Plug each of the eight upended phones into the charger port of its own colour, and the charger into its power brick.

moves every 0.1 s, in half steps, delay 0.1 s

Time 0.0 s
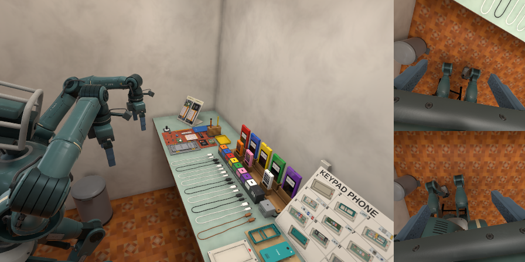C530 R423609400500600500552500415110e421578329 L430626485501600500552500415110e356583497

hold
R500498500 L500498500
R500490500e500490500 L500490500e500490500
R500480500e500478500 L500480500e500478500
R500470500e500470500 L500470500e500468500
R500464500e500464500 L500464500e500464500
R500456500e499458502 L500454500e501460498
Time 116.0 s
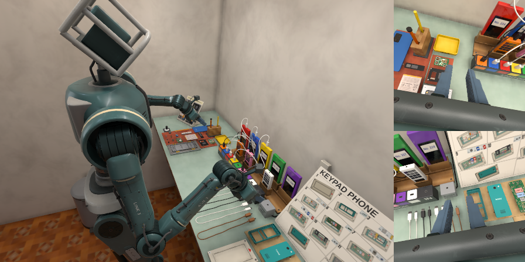C530 R560645390567571522532500405026e467648349 L514645527567570523532500405026e408615543

B507466500
B508465500
B508465500
B508466500
B507468500
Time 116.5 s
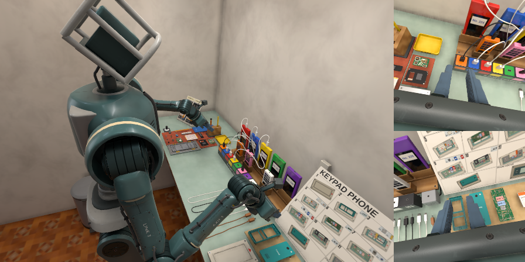C530 R570645373567571523532500405026e477648332 L524645511567571523532500405026e418615527

B506471500
B506475500
B505480499
B504485499
B502490500
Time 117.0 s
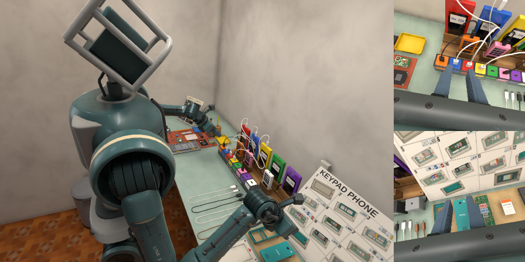C530 R578645359567571522532500405026e486648318 L533645496567571523532500405026e427615512

hold
hold
hold
hold
hold
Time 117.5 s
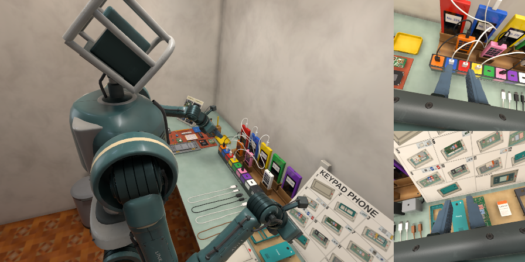C530 R579645358567571522532500405026e486648317 L533645495567571523532500405026e427615512

R495504509492490497500 L502502494508508503500
R488506523481480494500 L505504491519520506500
R478510541464464488500 L512504483534536511500
R469516555451448484500 L516506476547550516500
R464520564444440484500 L518508472555556518500
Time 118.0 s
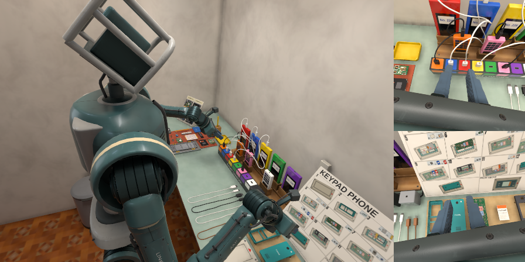C530 R575647364568570522550479416026e487647312 L535646492567570523511520403026e431614512

R465520568441436482488 L518510470557560519496
R464520570441436480500 L518510470556560521500
R463520568441436480500 L518510470556560521500
R463520568441436482500 L516508470559562520500
R462520570441436482500 L516508470559562520500
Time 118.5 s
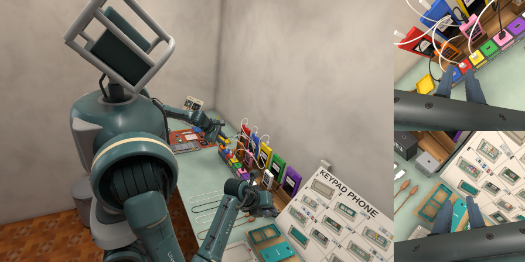C530 R565652383568570522574435482023e497642309 L540648484567571523455563437022e441613512

R462520570441436482500 L518510470557562519500
R462522570441436482500 L518510470557562519500
R462520570441436482500 L518508470557560519500
R460520569441436482500 L518508470557560519500
R462520570441436480500 L518510470559562520500
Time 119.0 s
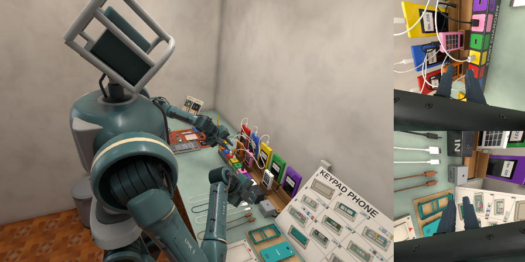C530 R556658400567571522552434554014e508639316 L545650476567570522427568504022e449611512

R462520570441436480500 L518510470559562520500
R463520568441436482500 L518508470557560519500
R465522566441436482500 L518508470557560519500
R476534553446444484500 L518508472554560520500e542474493
R487546538456454487500 L515508473551556519500
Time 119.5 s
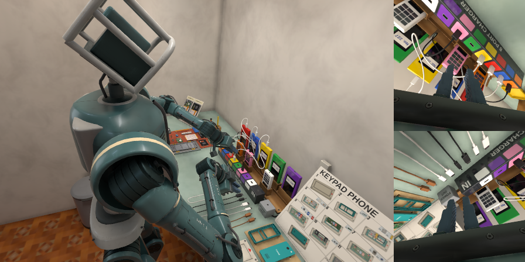C530 R546663419568570522494475597014e518634332 L550653468567570523441532574022e460607510

R501556522473468493500 L511506479538542513500
R509560511489484496500 L506504487525526508500
R509548503496494499500 L504502493511512504500
R506530502
R502514501
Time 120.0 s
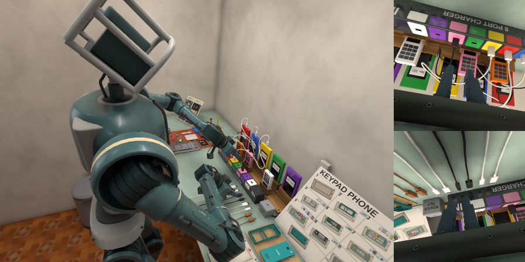C530 R546678425567570522468500595014e520633338 L553654463567571522469500595022e467603508

hold
R500500500
hold
R502502501
R509510503
R519522506
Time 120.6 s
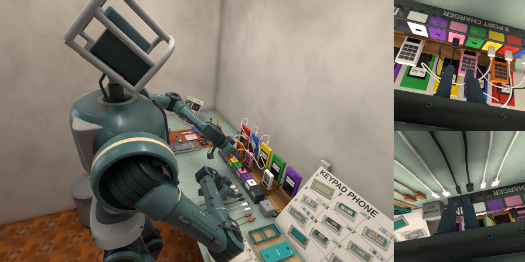C530 R546680425567571522469500595014e519633338 L553654463567571522469500595022e467603508

R529530508
R531534508
R527528507
R520522504500498500500
R515516505
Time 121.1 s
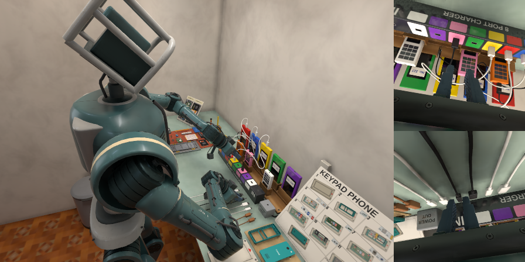C530 R553687427567571522469500595014e519633341 L553654463567571522468500595022e467603508

R511512506
R505506504
R503504499500500500487 L500500500
hold
hold
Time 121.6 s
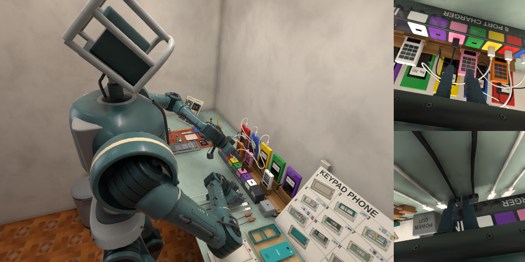C530 R555689428567570523468499595009e519633342 L553654463567571522468500595022e467603508

hold
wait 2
R504494495
R504482489 L499500497
R502462475 L494506485
R502450456 L489512465
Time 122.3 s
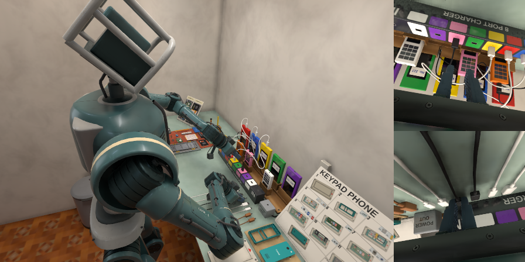C530 R556688427567571523468500595009e520633340 L553654463567571522468500595022e467603508

R506450430 L478524434
R510454408 L470534408
R510456394 L463538395
R509456391 L464542393
R508458393 L470546408
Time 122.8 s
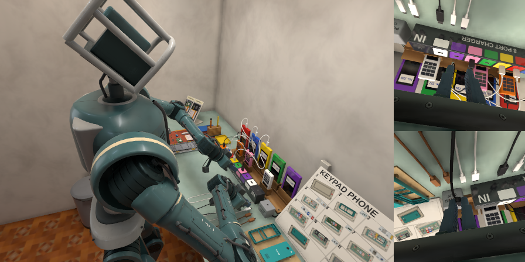C530 R557674406567571523468499595009e523626318 L546661444567571522468500595022e474612498

R508464401 L479550430502498501500
R508472427 L494556460
R504482455 L509560486
R503492480 L510548501
L507530504
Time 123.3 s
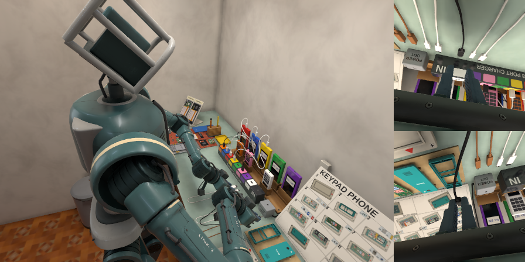C530 R559665383567571523468500595009e520615296 L543677428567571524467499594022e478624484

L504512501
L502504501
hold
hold
L509510503500496500500
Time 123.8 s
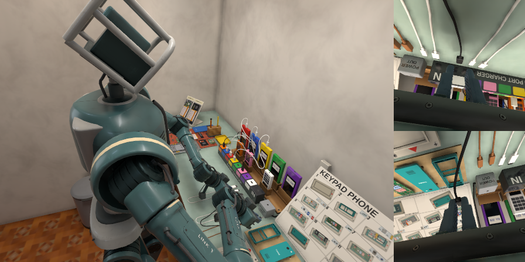C530 R559665383567571523468500595009e520615296 L544680429567571523467500595022e478624484

L521522507500492500500
L529530508500488500500
L530534510500486500500
L527530509500490500500
L521522507
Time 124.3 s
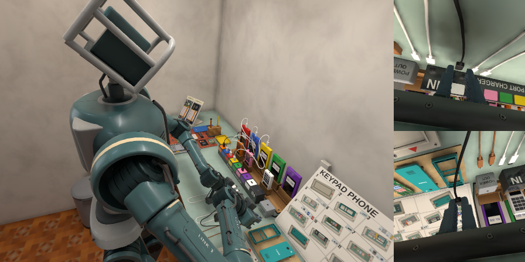C530 R559665383567571523468500595009e520615296 L551687431564571530458500591022e480627477

L515516507
L511512506
hold
hold
L503506503500498500479
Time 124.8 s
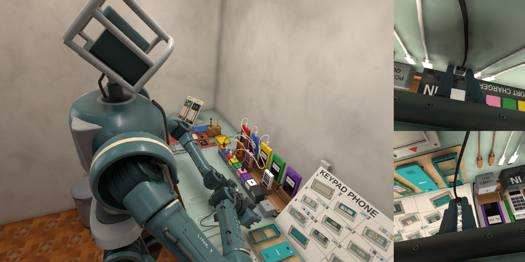C530 R559665383567570523468500595009e520615296 L553689431564571530458500591021e480627476

hold
hold
hold
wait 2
R506488506
R515470518 L501502504
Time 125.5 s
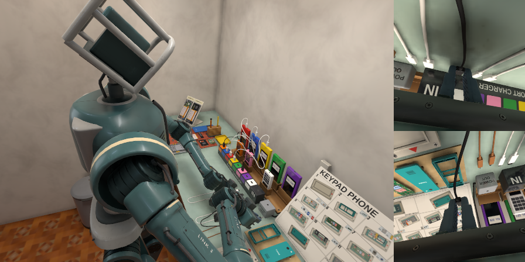C530 R559665383567571523468500595009e520615296 L553689431564570530458500591015e480627476

R527444534502502501500 L500486506
R536426544506504502500 L498464506
R534426543516516508500 L497428503498498499500e509472528
R530434537530532510500 L494402506492494497500e509466535
R524448529544548515500 L495398515480480491500
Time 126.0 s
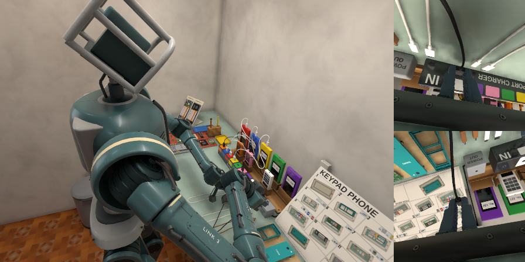C530 R566650392566571524473493596009e527613303 L552681432564571530457501590015e481624480

R520458523553558518500 L496408524465462484500
R518462523558560517500 L497420528453448478500
R518464523558562517500 L500428532443440475500
R516464522557562519500 L502430532439436473500
R515468524557562519500 L499432534439436473500
